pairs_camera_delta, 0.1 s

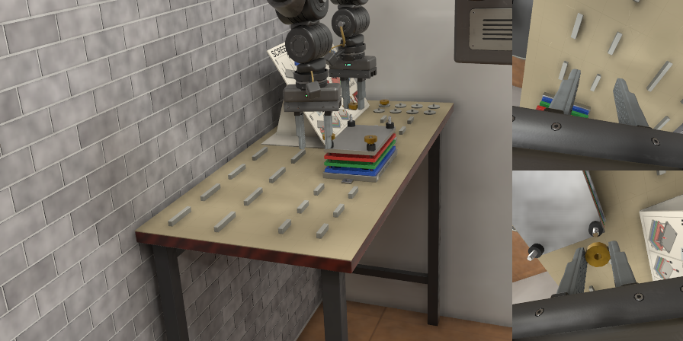R 250 -171 1672, 9 93 35, -84 -12 54, 29. L 123 -58 1362, 9 93 35, -96 -1 27, 44. Base. Camera 569, -9 -93 -35

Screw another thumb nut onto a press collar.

R: position x=-3 y=+3 z=-3 grip=-5 | L: position x=+0 y=+0 z=+0 | base forward=+0 left=+0 turn_left=+0.0
